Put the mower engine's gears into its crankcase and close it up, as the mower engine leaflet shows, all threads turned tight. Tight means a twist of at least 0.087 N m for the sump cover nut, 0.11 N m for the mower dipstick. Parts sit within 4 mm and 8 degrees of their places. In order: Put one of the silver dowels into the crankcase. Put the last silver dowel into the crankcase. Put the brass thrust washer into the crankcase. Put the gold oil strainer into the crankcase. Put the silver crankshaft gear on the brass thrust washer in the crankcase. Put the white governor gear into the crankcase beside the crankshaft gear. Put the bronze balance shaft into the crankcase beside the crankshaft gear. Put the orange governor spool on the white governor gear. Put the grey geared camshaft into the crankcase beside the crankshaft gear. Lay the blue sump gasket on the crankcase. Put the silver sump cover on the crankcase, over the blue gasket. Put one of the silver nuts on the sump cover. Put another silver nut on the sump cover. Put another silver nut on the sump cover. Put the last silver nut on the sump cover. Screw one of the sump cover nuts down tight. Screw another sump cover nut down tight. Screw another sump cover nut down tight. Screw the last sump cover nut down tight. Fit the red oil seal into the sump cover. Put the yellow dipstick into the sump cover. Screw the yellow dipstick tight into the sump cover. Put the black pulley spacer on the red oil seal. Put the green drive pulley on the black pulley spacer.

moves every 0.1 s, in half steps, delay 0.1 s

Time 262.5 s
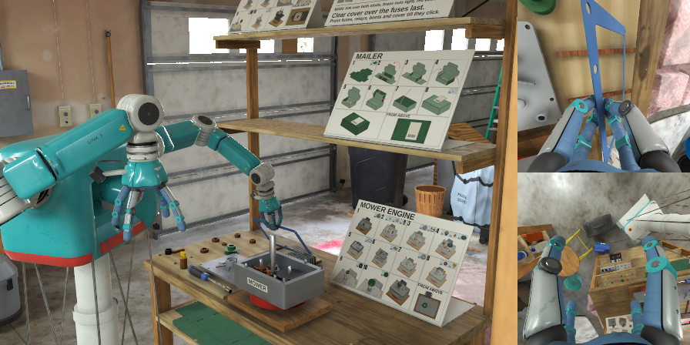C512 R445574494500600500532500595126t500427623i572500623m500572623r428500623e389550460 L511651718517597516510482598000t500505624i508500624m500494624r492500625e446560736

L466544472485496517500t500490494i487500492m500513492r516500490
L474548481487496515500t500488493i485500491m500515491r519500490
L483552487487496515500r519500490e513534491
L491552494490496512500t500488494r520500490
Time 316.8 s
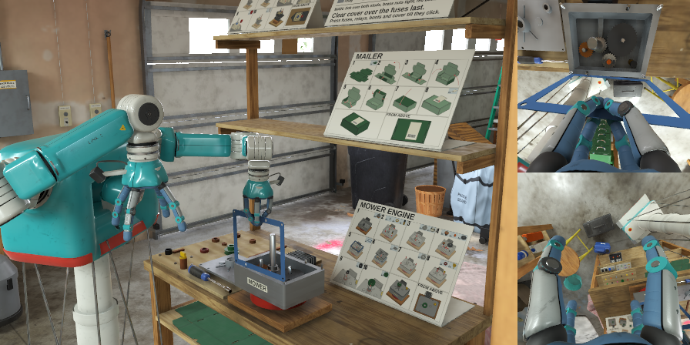C512 R445574494500600500532500595126t500427623i572500623m500572623r428500623e389550460 L498611613494600505600506496000t500505624i506500625m500494624r494500624e488566681

L498498500e501494496
hold
hold
hold
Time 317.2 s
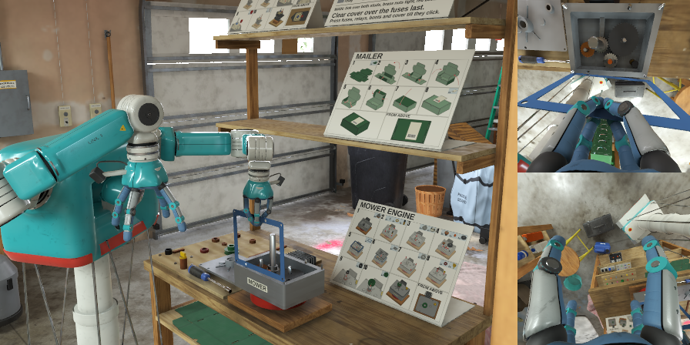C512 R445574494500600500532500595126t500427623i572500623m500572623r428500623e389550460 L498611613493600506600507496000t500505624i506500625m500494624r494500624e488564680

hold
hold
hold
hold
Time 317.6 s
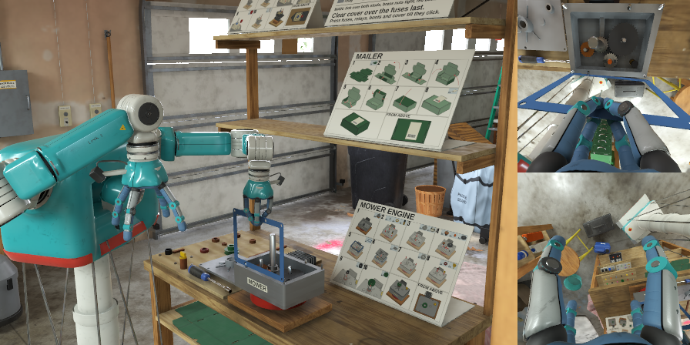C512 R445574494500600500532500595126t500427623i572500623m500572623r428500623e389550460 L498611613494600506600507496000t500505624i506500624m500494624r494500624e488564680

L496498501
hold
hold
hold
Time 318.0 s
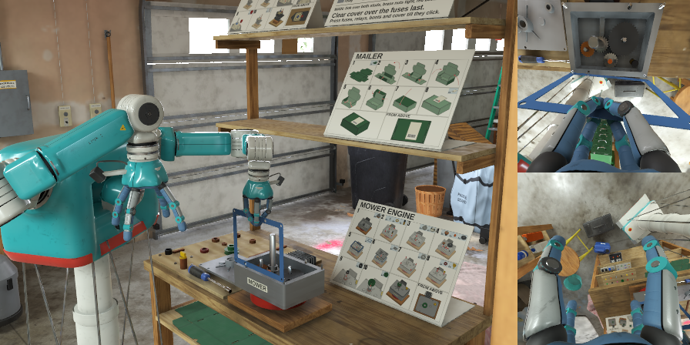C512 R445574494500600500532500595126t500427623i572500623m500572623r428500623e389550460 L497611613494600506600507496000t500505624i506500624m500494624r494500624e488564680

L498496502500500502500
L500496502502500502500
L500498502502498502500
L500498502502498502500
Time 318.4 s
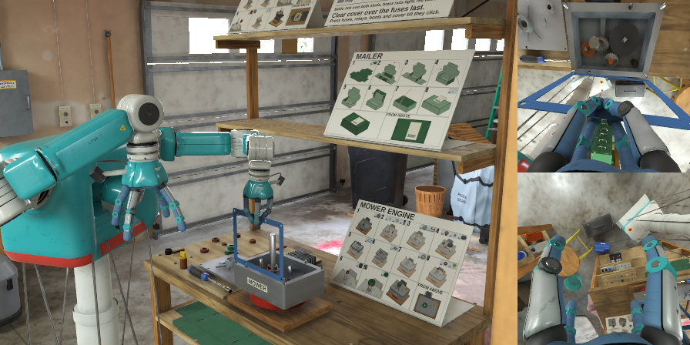C512 R445574494500600500532500595126t500427623i572500623m500572623r428500623e389550460 L498611613493600507600508496000t500505624i506500624m500494624r494500624e488564680

L500498502502498502500
hold
hold
hold
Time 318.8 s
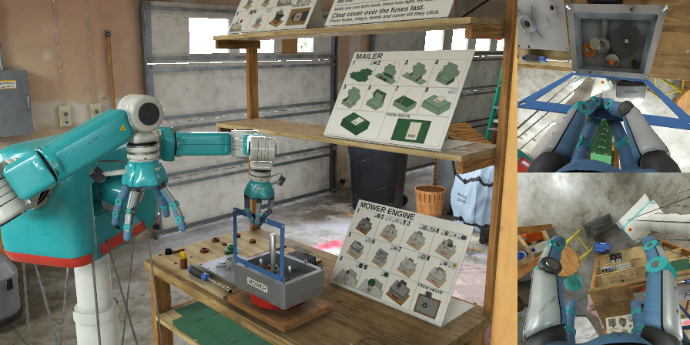C512 R445574494500600500532500595126t500427623i572500623m500572623r428500623e389550460 L498611613491599508600509498000t500505624i506500624m500494624r494500624e488564679

hold
L500498502
L503498504
L506498507
L506498509
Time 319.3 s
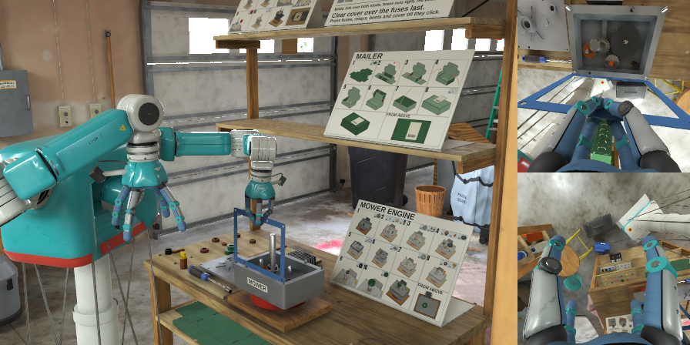C512 R445574494500600500532500595126t500427623i572500623m500572623r428500623e389550460 L499612613492599508600509498000t500505624i506500624m500494624r494500624e488564680

L508498511
L511498512
L513500514
L517502515
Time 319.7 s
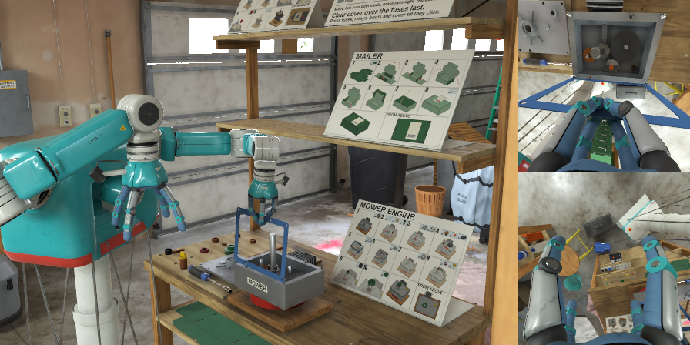C512 R445574494500600500532500595126t500427623i572500623m500572623r428500623e389550460 L501612616491599508600509498000t500505624i506500624m500494624r494500624e488564681

L518502517
L520504518500502500500
L521506520
L523508522
